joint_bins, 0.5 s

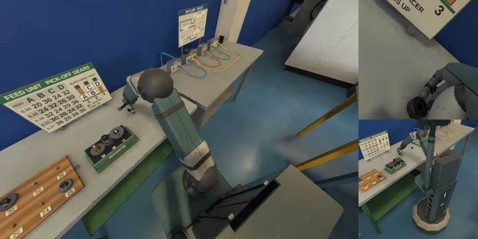R joints -10 35 96 11 0, 678 121 840, 0 0 -100, 99 17 0, 23, tips 16 20 107, 16 73 107, 7 44 74. Torso joints 516. Base. Camera 4 133 1462, 53 -33 -78, -53 -85 0

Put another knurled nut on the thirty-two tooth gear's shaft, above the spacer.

128 129 127 128 128 43 129 132 128 129 123 128 128 128 128 128 128 128 128
